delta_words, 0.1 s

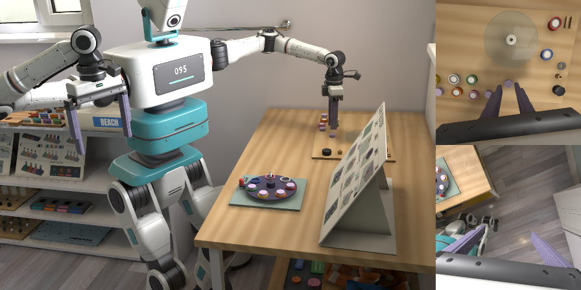R -323 444 1108, 0 100 0, -72 0 -69, 128. L 405 684 1721, -1 100 0, -5 0 -100, 35. Base. Camera 748, -3 40 92, 100 7 0

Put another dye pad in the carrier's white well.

L down 3 B500500500
